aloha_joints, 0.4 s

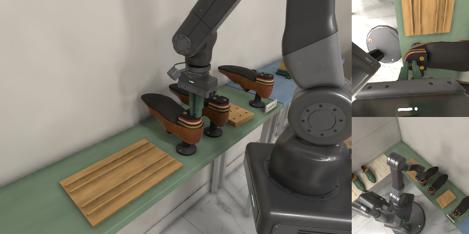R joints 22 24 119 0 37 -74, 321 -178 162, 0 0 -100, 78 -62 0, 10. Torso joints 508. Camera 305 464 519, 10 -86 -50, -99 -12 0
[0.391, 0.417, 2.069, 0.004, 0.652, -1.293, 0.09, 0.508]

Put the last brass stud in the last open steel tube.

[0.390, 0.417, 2.070, 0.005, 0.651, -1.293, 0.23, 0.508]
